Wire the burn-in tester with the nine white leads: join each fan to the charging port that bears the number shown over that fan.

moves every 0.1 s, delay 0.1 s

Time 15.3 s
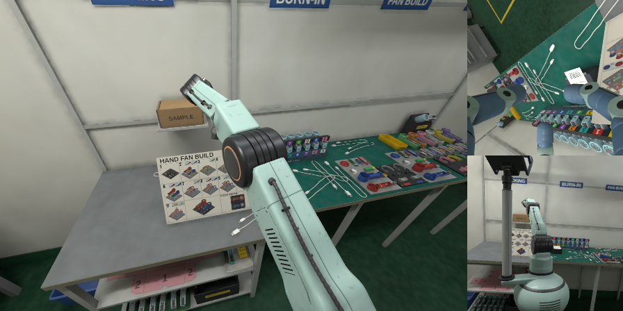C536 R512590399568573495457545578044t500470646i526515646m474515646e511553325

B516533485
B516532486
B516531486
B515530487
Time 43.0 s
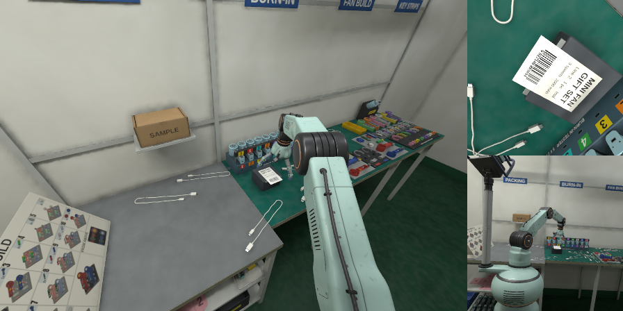C536 R555646427495600508447491584142t500408641i579546641m421546641e549561338

hold
R500500500
hold
hold
R502505500
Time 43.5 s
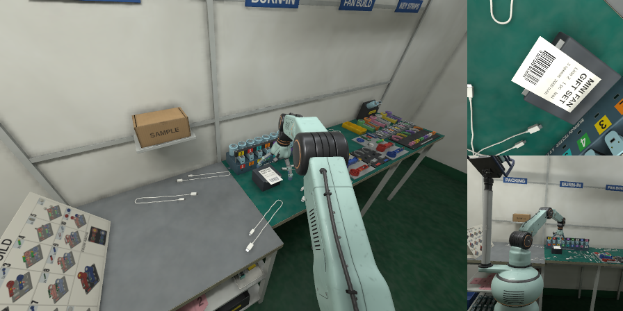C536 R554646427495600508447491584142t500408641i579546641m421546641e549561339

R503510500
R503512500
R501510501
R500506500
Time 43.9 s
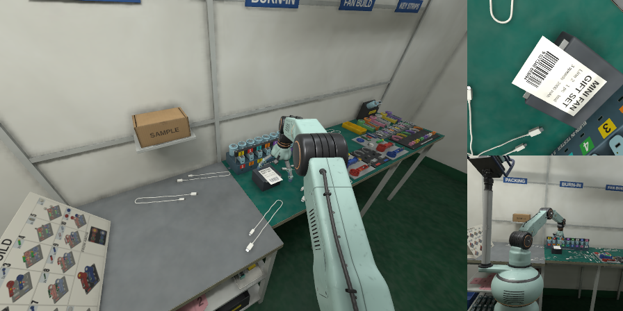C536 R555650427495600508447491584142t500408641i579546641m421546641e549562339

R500502500
hold
hold
R499505501500501500500
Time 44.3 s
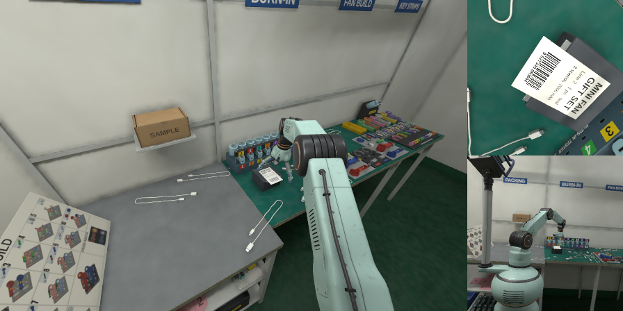C536 R555651427495600508447491584142t500408641i579546641m421546641e549563340

R498510501
R496515502500502500500
R495519502500503500500
R494523503500503500500
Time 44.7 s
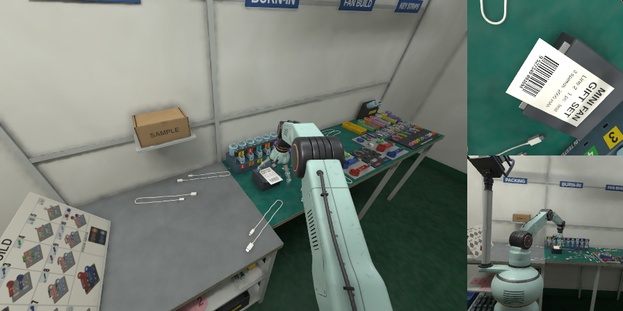C536 R554656428495600508449491586142t500408641i579546641m421546641e549565341

R494525503500502500500
R495523503500502500500
R496519503500502500500
R496513502500502500500
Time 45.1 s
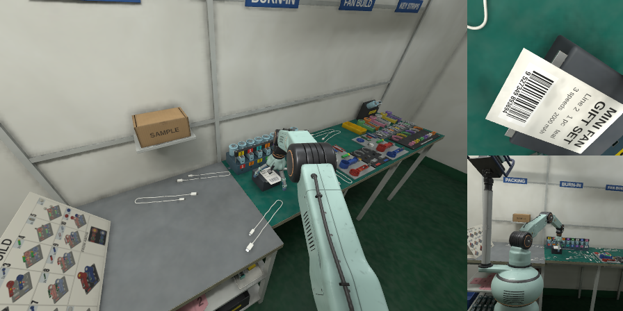C536 R552666429496600507452491588142t500408641i579546641m421546641e548571343

R497509501
R499505500
R500502500
hold
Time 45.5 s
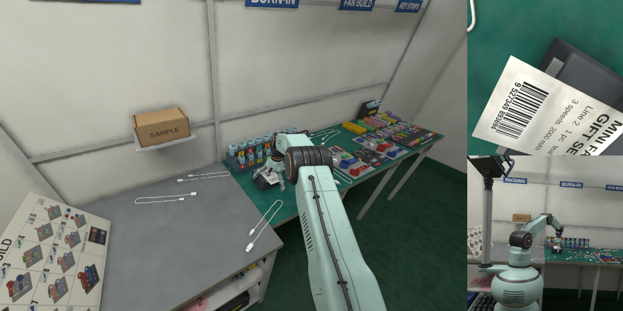C536 R551670429496600507454491588142t500408641i579546641m421546641e547574344

hold
Rt500508504i496498503m507496504
Rt500514506i491495506m512493505
Ri491495505
Ri490494504m508495503
